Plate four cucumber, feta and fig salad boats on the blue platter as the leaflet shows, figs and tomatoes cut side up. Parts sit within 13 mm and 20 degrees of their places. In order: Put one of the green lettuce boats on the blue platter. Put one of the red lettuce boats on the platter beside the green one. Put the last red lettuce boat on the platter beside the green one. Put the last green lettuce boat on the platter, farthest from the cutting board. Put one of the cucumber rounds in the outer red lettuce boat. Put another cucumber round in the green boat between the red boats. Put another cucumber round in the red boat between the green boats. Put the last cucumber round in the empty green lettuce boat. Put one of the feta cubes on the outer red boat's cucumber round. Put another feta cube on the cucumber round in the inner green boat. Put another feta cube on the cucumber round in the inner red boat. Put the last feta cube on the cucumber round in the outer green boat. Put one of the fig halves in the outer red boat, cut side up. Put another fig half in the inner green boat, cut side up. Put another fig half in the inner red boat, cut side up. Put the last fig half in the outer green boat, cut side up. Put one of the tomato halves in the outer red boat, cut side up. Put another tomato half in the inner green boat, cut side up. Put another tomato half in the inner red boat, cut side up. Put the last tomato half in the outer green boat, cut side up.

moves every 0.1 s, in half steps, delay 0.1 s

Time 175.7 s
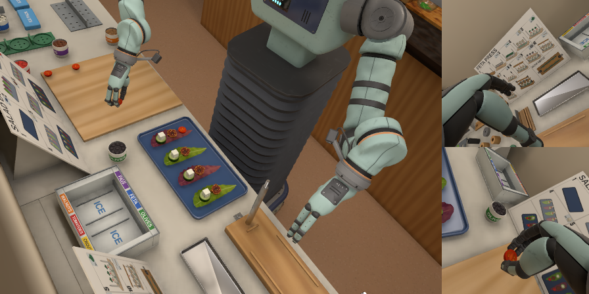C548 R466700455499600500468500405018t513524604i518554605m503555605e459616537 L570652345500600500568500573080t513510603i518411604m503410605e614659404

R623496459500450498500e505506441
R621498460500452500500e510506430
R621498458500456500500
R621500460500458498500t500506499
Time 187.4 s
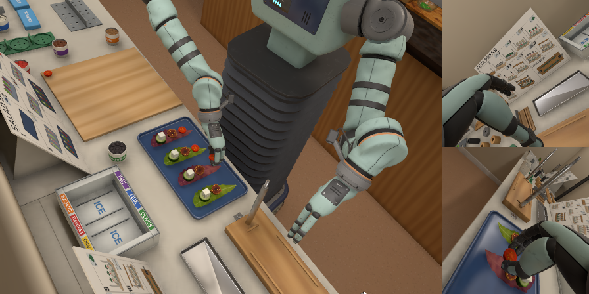C548 R531707421499600500535500406018t513525604i518556605m504556605e479626490 L570652344500600500568500573080t513510603i518411604m503410605e614659404

hold
hold
hold
hold
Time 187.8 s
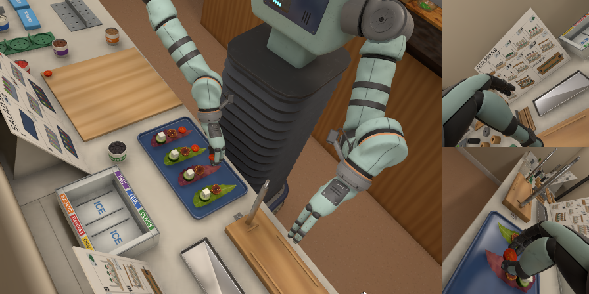C548 R531707421500600500535500406018t513525604i518556605m504556605e479626490 L570652344500600500568500573080t513510603i518411604m503410605e614659404

R499496506
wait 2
R500498502
hold
R500502502
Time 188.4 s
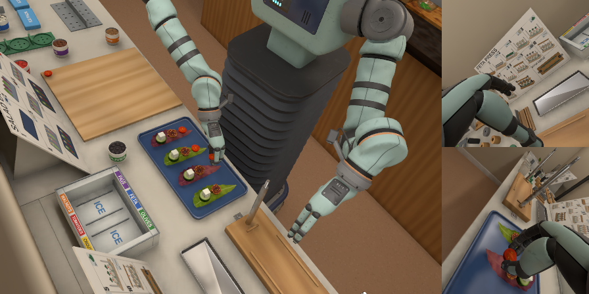C548 R531707422500600500535500406018t513525604i518556605m504556605e479626491 L570652344500600500568500573080t513510603i518411604m503410605e614659404

R500512502
R500522502
R500532500
R500532502
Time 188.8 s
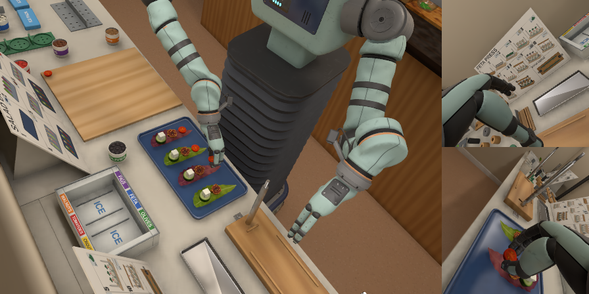C548 R531711421500600500535500406018t513525604i518556605m504556605e481630491 L570652344500600500568500573080t513510603i518411604m503410605e614659404

R500524502
R498514502
R501504504
hold
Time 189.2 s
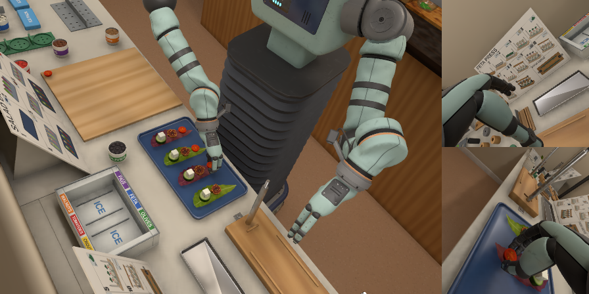C548 R531716421500600500535500406018t513525604i518556605m504556605e482633491 L570652344500600500568500573080t513510603i518411604m503410605e614659404

hold
hold
R500498502t500502500i500498500
Rt501500500i500499500
R500498502t500499500i500501500m500501500
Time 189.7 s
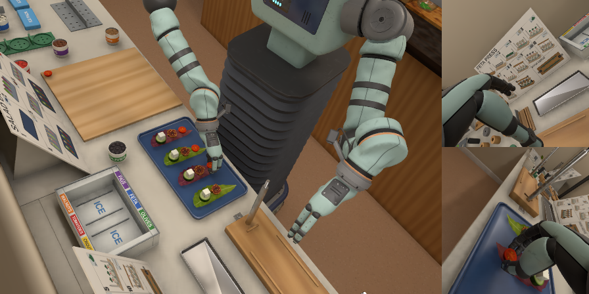C548 R531717421500600500535500406019t513525604i518556605m504556605e482634491 L570652344500600500568500573080t513510603i518411604m503410605e614659404

Rt500498500i500502500m500502500
Rt500498500i500503500m500503500
R501494504m500502500
R501478504t500497500i500501500
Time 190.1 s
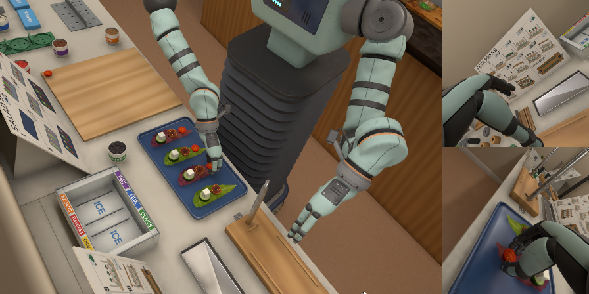C548 R531717421500600500535500406023t513523604i518558605m504558605e482634491 L570652344500600500568500573080t513510603i518411604m503410605e614659404

R497456505500502500500t500497500m500501500
R478432513500508500500m500501501
R455422527500516500500t500498500
R426440545500526500500e446458557
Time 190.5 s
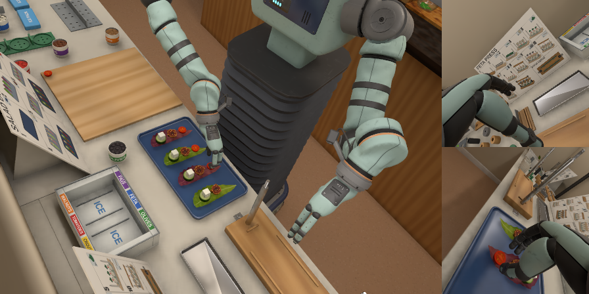C548 R529708422500600500532500405027t513520604i518559605m504559605e478628493 L570652344500600500569500573080t513510603i518411604m503410605e614659404

R402466559500530500500i500501500
R388486565500534500500
R387496567502538500500
R387498567502540500500
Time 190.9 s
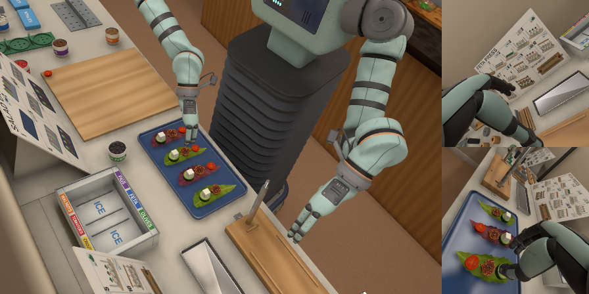C548 R505699435500600499507499400028t513519604i518560605m504560605e464622515 L570652344500600500569500573080t513510603i518411604m503410605e614659404

R386500565500542500500e474488587
R386500565500542502500
R388498565500544502500
R390496565500544500500
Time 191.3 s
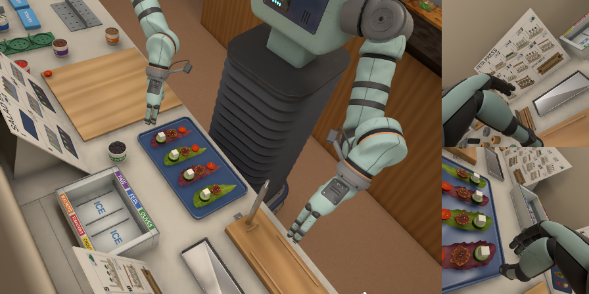C548 R483699448500600500479500402029t513519604i518560605m504560605e460620530 L570652345500600500568500573080t513510603i518411604m503410605e614659404

R390498565500544500500
R388498565500546500500e499482551
R388498565500546502500e500480540
R390498563500544502500
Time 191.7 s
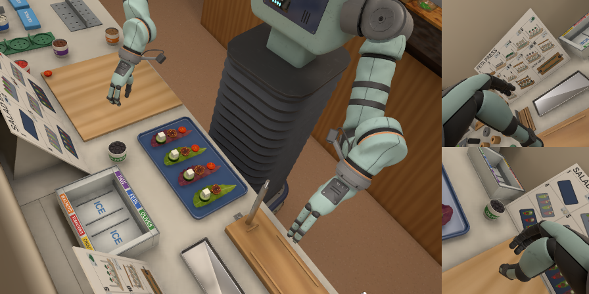C548 R455699463500600499443500418029t513519604i518560605m504560605e459615547 L570651345500600500569500573080t513510603i518411604m503410605e614659404

R390498563500542500500
R390496563500542502500
R390496565500540502500
R390496565500538502500e501490506
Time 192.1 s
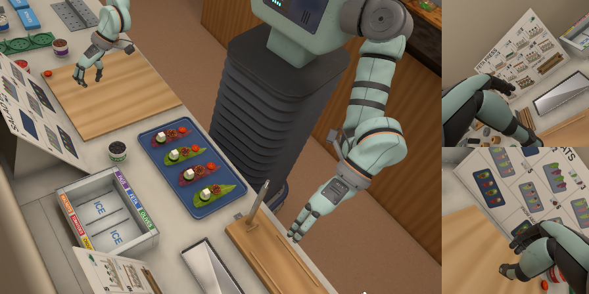C548 R433700476500600499422500438029t513519604i518560605m504560605e459614552 L570652345500600500568500573080t513510603i518411604m503410605e614659404

R390496563500536502500
R394496560502530502500
R403498555502526500500
R426502543500520502500
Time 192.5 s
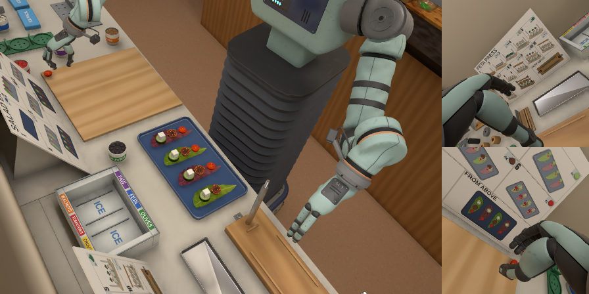C548 R405699491500600500407500463029t513519604i518560605m504560605e459613551 L570652345500600500568500573080t513510603i518411604m503410605e614659404

R451506527500512502500
R478504513
hold
hold
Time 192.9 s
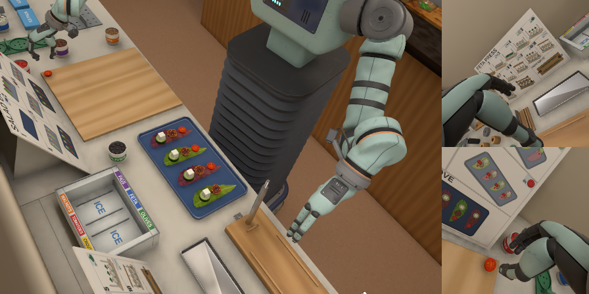C548 R395701497500600500404500471029t513519604i518560605m504560605e459615549 L570652345500600500568500573080t513510603i518411604m503410605e614659404

hold
hold
hold
R504496499
